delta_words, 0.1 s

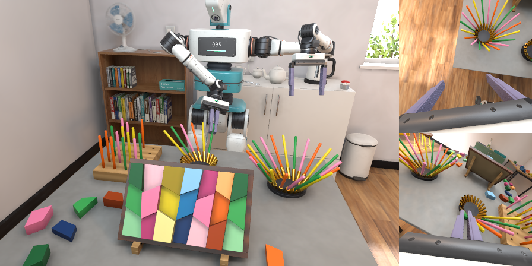R 66 476 1150, -9 58 -81, -96 -27 -8, 9. L 475 307 1188, 3 97 -26, -99 0 -11, 128. Base. Camera 598, 1 39 92, 100 -1 0

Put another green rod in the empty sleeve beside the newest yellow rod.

R left 1 down 1 near 1 tipaway 0 open 19 L right 0
